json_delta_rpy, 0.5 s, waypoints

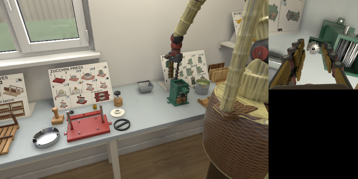R 597 113 166, 0 0 -100, -92 -39 0, 38. Base. Camera -458 631 690, 86 -18 -48, -22 -98 -4

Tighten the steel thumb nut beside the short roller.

{"arm": {"position": {"x": 0.4, "y": -0.3, "z": -0.4}, "rotation": {"roll": -0.5, "pitch": 0.1, "yaw": 64.7}}, "base": {"forward": 0.1, "left": -0.2, "turn_left": 0.0}}
